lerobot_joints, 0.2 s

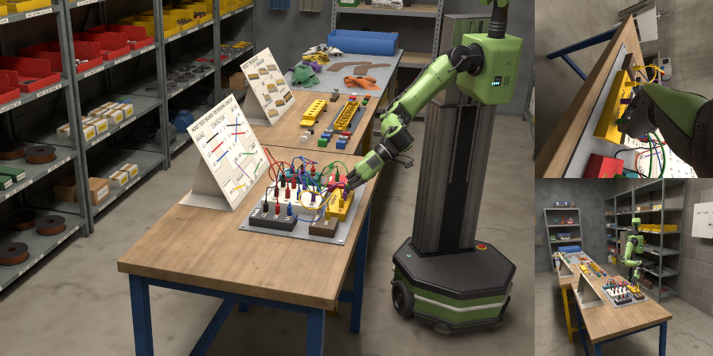R joints 22 53 69 -81 15, 426 -693 859, -48 -43 -76, 69 -72 -3, 0, tips 15 43 124, 15 64 126, 7 45 63, -11 43 56. Torso joints 632. Base. Camera 2138 -1386 1676, -89 22 -40, 23 97 1
{"j1.pos": 22.5, "j2.pos": 52.6, "j3.pos": 68.5, "j4.pos": -80.8, "j5.pos": 14.8, "grip.pos": 0, "thumb_x.pos": 14.6, "thumb_y.pos": 43.1, "thumb_z.pos": 123.5, "index_x.pos": 14.9, "index_y.pos": 64.4, "index_z.pos": 125.7, "middle_x.pos": 6.7, "middle_y.pos": 45.1, "middle_z.pos": 62.8, "ring_x.pos": -10.8, "ring_y.pos": 43.2, "ring_z.pos": 56.1, "t1.pos": 632.0, "forward.pos": 0.0, "left.pos": 0.0, "turn_left.pos": 0.0}

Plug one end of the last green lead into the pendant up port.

{"j1.pos": 22.6, "j2.pos": 51.9, "j3.pos": 66.6, "j4.pos": -79.6, "j5.pos": 14.5, "grip.pos": 0, "thumb_x.pos": 19.6, "thumb_y.pos": 72.1, "thumb_z.pos": 108.5, "index_x.pos": 21.1, "index_y.pos": 30.9, "index_z.pos": 110.7, "middle_x.pos": 6.7, "middle_y.pos": 45.2, "middle_z.pos": 62.8, "ring_x.pos": -10.8, "ring_y.pos": 43.2, "ring_z.pos": 56.2, "t1.pos": 631.3, "forward.pos": 0.1, "left.pos": 0.0, "turn_left.pos": 0.0}
